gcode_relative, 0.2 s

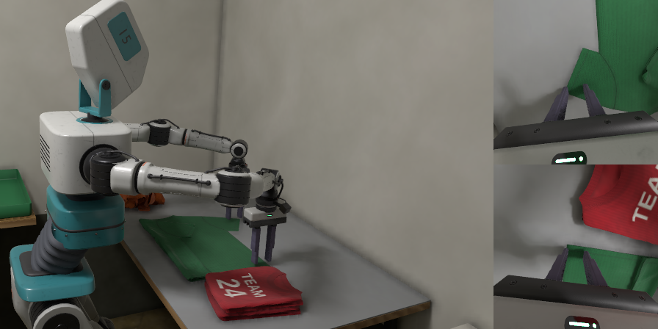R 526 -235 27, 0 0 -100, -100 -1 0, 38. L 617 120 26, 0 1 -100, -100 0 0, 38. Base. Camera -269 -1450 725, 49 83 -27, 87 -49 8

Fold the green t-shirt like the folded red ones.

T1 G91 G1 X2.0 Y0.6 Z-6.7 A0.0 B0.1 C-0.5 S38.1
T2 G91 G1 X2.9 Y0.6 Z-5.7 A-0.4 B-0.3 C0.0 S37.6
